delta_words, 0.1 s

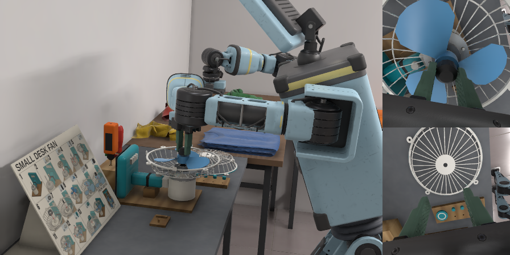R 95 502 2146, 0 100 1, 98 0 -20, 52. L 1 553 1776, 0 100 0, 65 0 -76, 30. Base. Camera 734, 1 26 97, 100 -5 0

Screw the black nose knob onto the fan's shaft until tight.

R right 0 L right 1 down 1 away 1 cw 30 close 6 B500500500
